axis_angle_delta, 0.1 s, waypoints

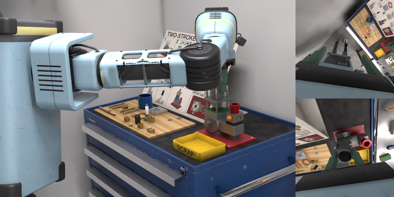R 365 -546 161, 0 1 -100, -56 -83 -1, 42. L 361 -11 477, 0 0 -100, 0 -100 0, 110. Base. Camera -997 -889 558, 88 37 -29, 37 -93 -6

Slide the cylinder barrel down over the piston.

right position: 0.1 0.0 0.0; rotation: -0.59 -0.80 0.09 0.5; gripper: 3.0
left position: 0.0 0.1 0.1; rotation: -0.58 0.81 -0.02 0.2
base: 0.0 -0.1 0.0
